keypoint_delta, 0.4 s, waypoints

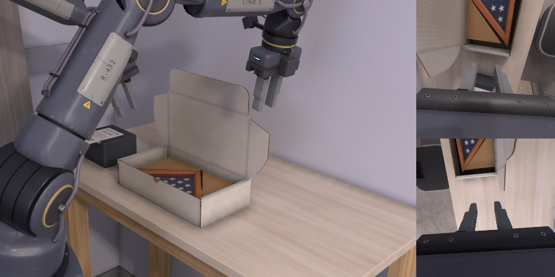R 124 314 1075, -13 98 16, 71 -2 70, 30. L -192 400 1290, 28 95 13, -66 29 -69, 30. Base. Camera 598, 1 35 94, 100 -2 0

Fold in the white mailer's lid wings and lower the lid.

R501500502497500498497501498 L523413632465493433470521435 B500500500
